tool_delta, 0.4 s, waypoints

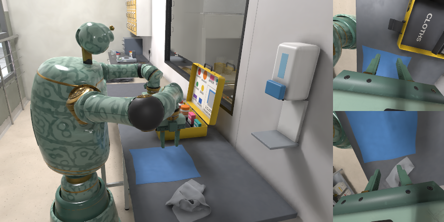R 27 491 851, 1 100 1, 96 -1 26, 46. L -53 495 1144, 0 100 0, 97 0 25, 45. Base. Camera 663, 1 38 93, 100 -3 0

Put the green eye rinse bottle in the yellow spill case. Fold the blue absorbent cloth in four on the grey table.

R503499544 L466499544500500500500
